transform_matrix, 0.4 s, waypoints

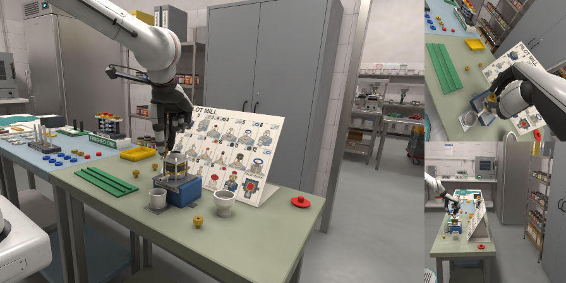R 497 -122 174, 0 0 -100, 86 52 0, 29, tips 21 41 176, 34 91 178, 9 92 178, -14 59 86, -31 57 78. Base. Camera 3 -631 371, 80 55 -25, 57 -82 5
matrix: -0.518 0.855 0.005 0.497 0.855 0.518 -0.001 -0.122 -0.004 0.003 -1.000 0.174; gripper: 0.029; thumb: 0.021 0.041 0.176; index: 0.034 0.091 0.178; middle: 0.009 0.092 0.178; ring: -0.014 0.059 0.086; little: -0.031 0.057 0.078
base: 0.000 0.000 0.000

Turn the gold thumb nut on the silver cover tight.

matrix: -0.511 0.860 0.004 0.504 0.860 0.511 -0.001 -0.124 -0.003 0.002 -1.000 0.173; gripper: 0.031; index: 0.034 0.093 0.178; middle: 0.009 0.094 0.178; ring: -0.014 0.057 0.093; little: -0.030 0.056 0.084
